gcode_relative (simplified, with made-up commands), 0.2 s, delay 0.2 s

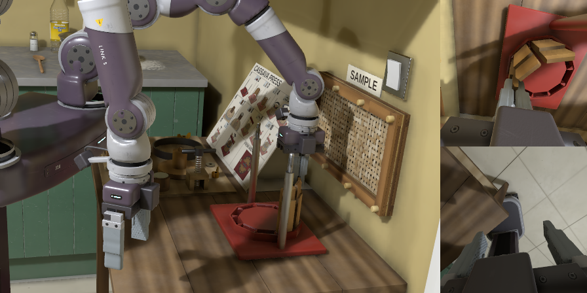R 312 -159 142, 0 0 -100, 0 -100 0, 94. L 526 295 126, 0 0 -100, -86 -51 0, 7. Base. Camera 653 -962 624, -23 92 -33, 96 26 7

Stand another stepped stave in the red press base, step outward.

T2 G91 G1 X0.0 Y0.0 Z-0.4 A0.0 B0.0 C0.0 S0.0
